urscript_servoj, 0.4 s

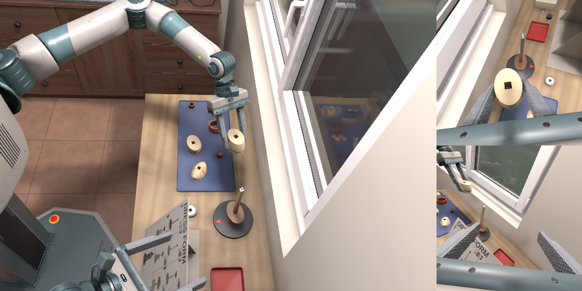R joints 42 38 -12 131 -120 82 4, 629 -190 401, 72 55 -43, 67 -72 18, 128. L joints 101 50 -105 87 -69 53 -26, 738 258 269, 29 -45 -84, -83 -55 0, 59. Torso joints 723. Base. Camera 666 -423 1189, 2 58 -81, 99 9 8
servoj([0.7259, 0.6664, -0.2034, 2.2946, -2.1000, 1.4313, 0.0630]) # right
rq_move(0) # right
servoj([1.7556, 0.8669, -1.8368, 1.5219, -1.2039, 0.9232, -0.4492]) # left
rq_move(138) # left
set_torso([0.723])
set_base([0.000, 0.000, 0.0000])

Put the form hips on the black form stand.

servoj([0.7259, 0.6668, -0.2025, 2.2965, -2.0986, 1.4315, 0.0636]) # right
servoj([1.7010, 0.6415, -1.7398, 1.2572, -1.0938, 1.0406, -0.6822]) # left
rq_move(157) # left
